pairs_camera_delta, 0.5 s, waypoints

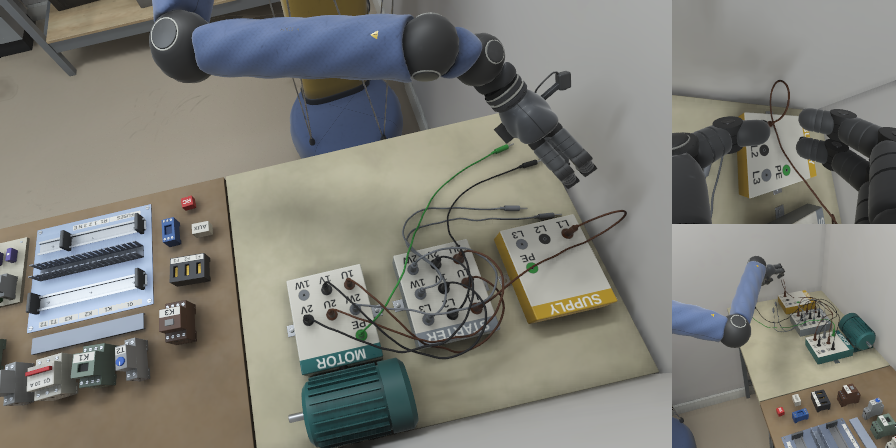R 415 -96 700, 73 60 31, -6 51 -86, 25, tips 0 -24 159, 15 22 160, -15 23 160. Camera 846, -9 -39 -92

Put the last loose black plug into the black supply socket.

position x=+2 y=-4 z=+23 rotation rx=-11.5 ry=-47.0 rz=-18.2 grip=-1 thumb thumb_x=+0 thumb_y=-1 thumb_z=+1 index index_x=+0 index_y=+0 index_z=+0 middle middle_x=+0 middle_y=+0 middle_z=+0
